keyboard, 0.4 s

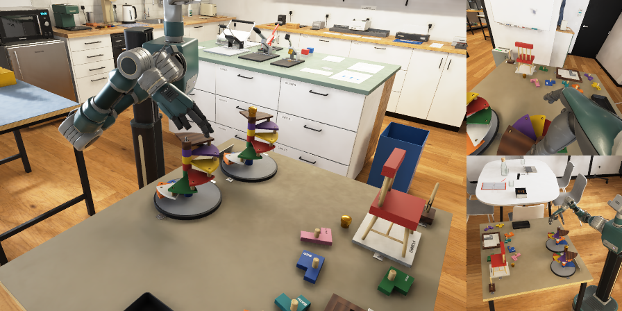R -95 363 843, 34 88 32, 69 0 -72, 96, tips 15 -12 123, 24 105 125, 6 106 125, -10 40 66, -21 39 59. Base. Camera 623, 2 48 88, 100 -4 0

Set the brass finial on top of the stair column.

> d51 f18 s12 k2 e4 j2 x29 thumb 0 16 0 index 0 -16 0 middle 0 -17 0
